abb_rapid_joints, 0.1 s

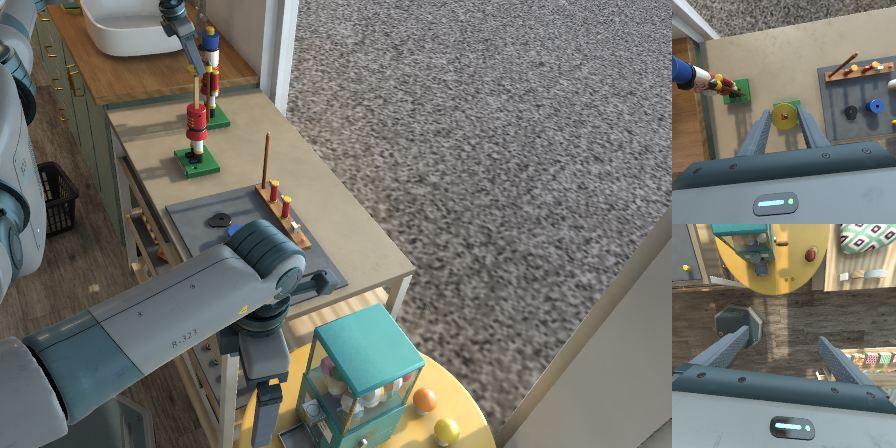R joints 3 116 7 117 118 -87 27, 408 -495 483, 0 0 -100, 0 -100 0, 128. L joints 105 91 -96 106 83 -80 27, 514 634 362, 34 7 -94, 20 -98 0, 48. Torso joints 896. Base. Camera 284 -872 1168, 35 66 -67, 93 -33 16
T_ROB_R: MoveAbsJ [3.1,115.9,7.2,116.8,117.7,-87.2,27.1], vmax, fine, tool0;
T_ROB_R: g_MoveTo 128.0;
T_ROB_L: MoveAbsJ [104.8,91.2,-95.9,105.8,83.0,-80.4,26.6], vmax, fine, tool0;
T_ROB_L: g_MoveTo 48.4;
Set_torso [895.8];
Set_base [0.0,0.0,0.0];

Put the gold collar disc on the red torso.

T_ROB_L: MoveAbsJ [104.1,91.3,-96.3,105.8,82.8,-79.3,26.7], vmax, fine, tool0;
T_ROB_L: g_MoveTo 38.4;
Set_base [0.0,-0.1,0.0];
